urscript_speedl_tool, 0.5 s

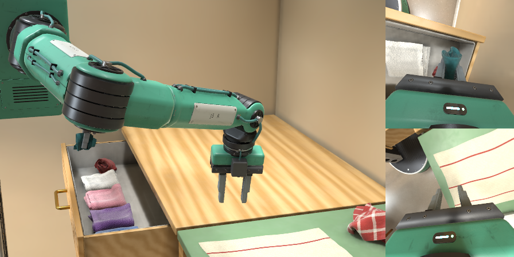R 90 525 1171, -6 99 15, 100 5 8, 40. L -424 712 2084, -27 96 12, -29 -20 94, 20. Base. Camera 846, 0 30 95, 100 0 0

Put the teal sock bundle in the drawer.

speedl(in_tool([0.000, 0.000, 0.000, 0.00, 0.00, 0.00]), a=5) # right
rq_move(161) # right
speedl(in_tool([-0.006, -0.011, 0.062, -0.01, 0.00, 0.04]), a=5) # left
rq_move(212) # left
set_base([0.000, 0.000, 0.000])
